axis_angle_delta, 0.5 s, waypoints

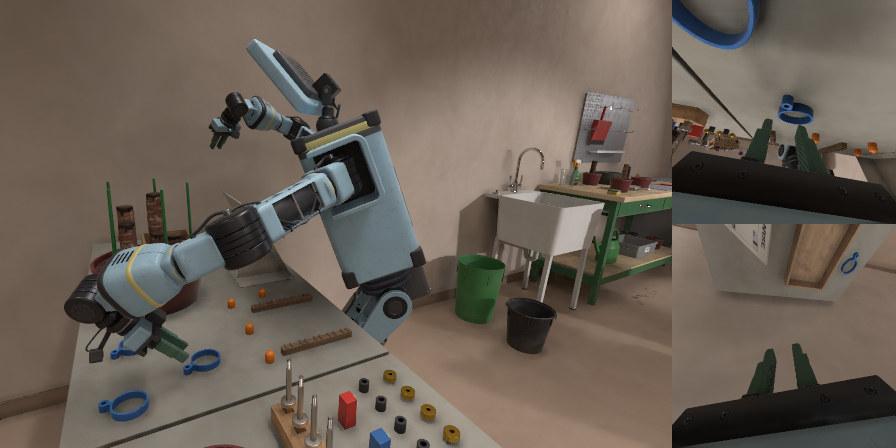R 559 -370 1206, 52 -37 -77, 58 81 0, 24. L 377 470 819, -64 -31 -71, 43 -91 1, 33. Base. Camera 56 1169 1301, 0 -97 -25, -100 -1 4

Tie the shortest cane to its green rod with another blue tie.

right position: 0.0 0.0 0.0
left position: -0.3 0.0 -4.1; rotation: 0.19 -0.01 0.98 1.3
base: 0.0 0.0 0.0
